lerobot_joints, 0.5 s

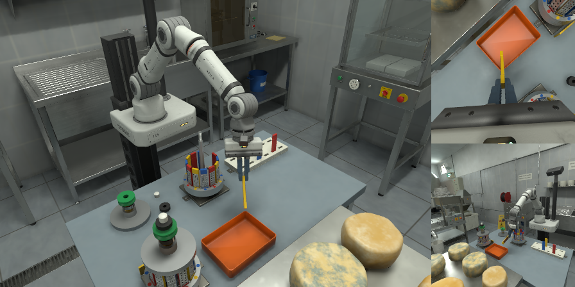R joints 1 42 78 -13 48 45, 742 -46 170, 21 -17 -96, -61 -79 1, 7. Torso joints 540. Base. Camera 1273 -574 777, -66 52 -54, 64 77 -4
{"j1.pos": 0.7, "j2.pos": 42.5, "j3.pos": 77.8, "j4.pos": -13.1, "j5.pos": 48.2, "j6.pos": 44.6, "grip.pos": 6, "t1.pos": 539.8, "forward.pos": 0.0, "left.pos": 0.0, "turn_left.pos": 0.0}

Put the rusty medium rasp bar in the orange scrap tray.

{"j1.pos": -1.9, "j2.pos": 62.6, "j3.pos": 56.3, "j4.pos": -46.6, "j5.pos": 57.3, "j6.pos": 96.6, "grip.pos": 0, "t1.pos": 539.8, "forward.pos": -0.1, "left.pos": 0.0, "turn_left.pos": 0.0}
